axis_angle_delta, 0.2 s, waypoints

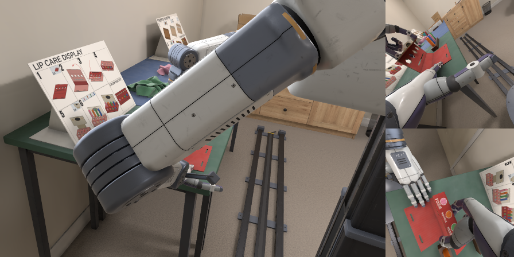R 432 -194 904, -37 -32 -87, 67 56 -49, 60, tips 15 9 125, 23 85 125, 6 85 125, -10 40 66, -21 39 59. L 343 -28 767, 0 -13 -99, -24 96 -13, 96, tips 123 -21 42, 31 -148 91, 8 -160 92, -15 -150 91, -39 -123 85. Base. Camera 113 626 1350, 28 -84 -46, -93 -36 10

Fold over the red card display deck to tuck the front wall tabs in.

right position: -2.3 -0.4 0.6; rotation: -0.46 -0.36 0.81 4.5; gripper: 5.8; thumb: 0.0 0.0 0.0; index: 0.0 -0.4 0.0; middle: 0.0 0.0 0.0; ring: 0.0 0.0 -0.1; little: 0.0 0.0 0.0
left position: -0.5 0.9 -1.9; rotation: 0.93 0.37 0.03 6.9; thumb: 0.0 0.0 0.1; index: -0.7 0.9 1.0; middle: -0.7 0.9 1.2; ring: -0.7 0.4 0.6; little: 0.0 0.0 0.0
base: 0.0 0.0 0.0
